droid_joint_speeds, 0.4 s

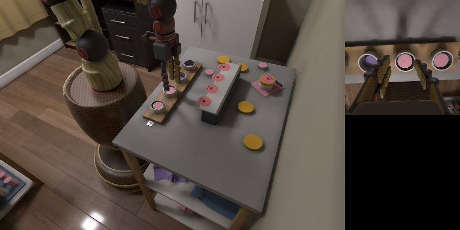R joints 20 -20 31 118 0 51 3, 367 -119 81, 1 -1 -100, -38 -93 0, 53. Torso joints 32. Base. Camera 476 -729 601, -12 64 -76, 99 10 -7

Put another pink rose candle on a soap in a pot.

[-0.38, 0.37, -0.08, -0.44, 0.00, 0.15, 0.38, 0.60, 0.000, 0.000, 0.000, 0.000]
